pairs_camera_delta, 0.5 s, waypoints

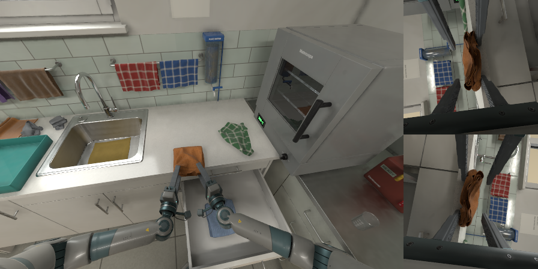R -13 178 802, -42 -61 67, -1 -74 -67, 58. L -118 189 789, 11 -67 74, 1 74 67, 57. Base. Head 3 45. Camera 1629, 0 -71 -71

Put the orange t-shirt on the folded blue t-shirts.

R: position x=-1 y=-14 z=-7 rotation rx=-0.1 ry=+0.0 rz=+0.0 grip=-8 | L: position x=+0 y=-15 z=-4 rotation rx=+0.1 ry=+0.0 rz=+0.0 grip=-6 | base forward=+0 left=+0 turn_left=+0.0
